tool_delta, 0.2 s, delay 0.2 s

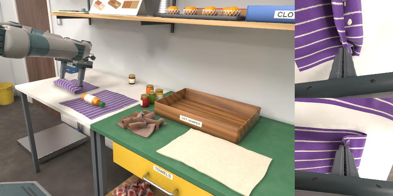R -448 479 1475, -17 97 -20, -63 -26 -73, 2. L -623 477 1630, -17 97 -20, -64 -26 -73, 1. Base. Camera 529, 1 36 93, 100 -3 0

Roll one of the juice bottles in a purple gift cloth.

R501496506500500500501 L500496505500500500501 B500500500
